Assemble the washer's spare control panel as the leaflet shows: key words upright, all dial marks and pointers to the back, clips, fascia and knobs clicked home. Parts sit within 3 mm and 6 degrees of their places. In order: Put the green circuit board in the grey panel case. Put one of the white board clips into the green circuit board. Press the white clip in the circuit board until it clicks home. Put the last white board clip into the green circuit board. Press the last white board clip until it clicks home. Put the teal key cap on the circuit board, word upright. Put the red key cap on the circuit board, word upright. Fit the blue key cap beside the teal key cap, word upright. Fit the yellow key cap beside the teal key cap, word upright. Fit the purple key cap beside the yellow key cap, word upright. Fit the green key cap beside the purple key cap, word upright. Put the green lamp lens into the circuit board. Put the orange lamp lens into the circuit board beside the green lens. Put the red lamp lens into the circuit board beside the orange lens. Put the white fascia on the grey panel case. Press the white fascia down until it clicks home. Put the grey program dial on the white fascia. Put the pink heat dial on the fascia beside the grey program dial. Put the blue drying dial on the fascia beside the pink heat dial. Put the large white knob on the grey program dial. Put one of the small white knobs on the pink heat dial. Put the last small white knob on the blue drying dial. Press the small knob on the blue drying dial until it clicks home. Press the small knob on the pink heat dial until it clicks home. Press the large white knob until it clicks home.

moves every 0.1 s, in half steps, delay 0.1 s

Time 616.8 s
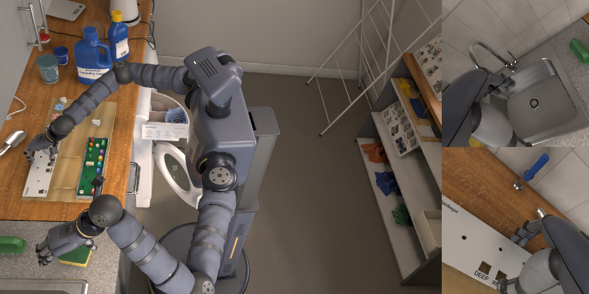C549 R374842509500600500400500495059t515513626i523587626m506587625r490542557l478541552e443779578 L439759375501600500598499517096t515512623i521394624m504394625r487393622l472396602e520759352

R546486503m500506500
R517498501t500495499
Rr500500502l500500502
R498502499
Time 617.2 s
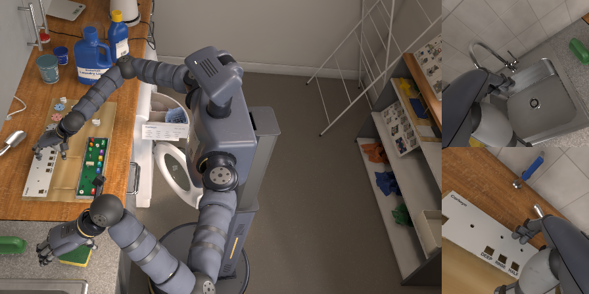C549 R380840509500600500400500495076t515501625i524592626m506592625r490541564l478540557e444779581 L439758375500600500598500517096t515512623i521394624m504394625r487393622l472396602e520759352

R496500499500500500500t500493500i500507500m500507500r500500502
R483498499t500490500m500510500l501500501
R467500500i500507500
R451508498499500502500i500504500
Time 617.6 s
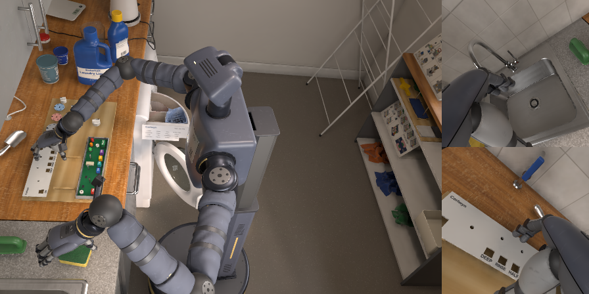C549 R378840509500600500400500495092t515493624i524599626m506600626r490541566l479540559e444779579 L439759375500600500598500517096t515512623i521394624m504394625r487393622l472396602e520759352

R448516495
R467522497500498503500
R487522500
R498514503
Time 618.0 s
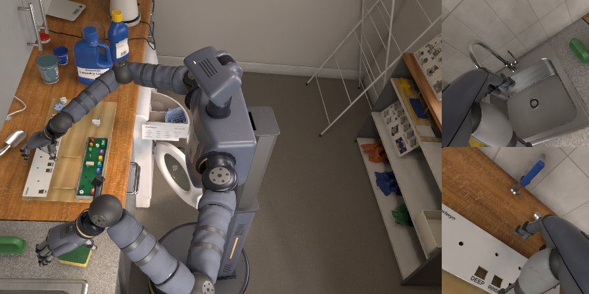C549 R369845509499600500400499494095t515491624i524601626m506602625r490541566l479540559e442781574 L439759375501600500598499517096t515512623i521394624m504394625r487393622l472396602e520759352

hold
hold
hold
R501514498
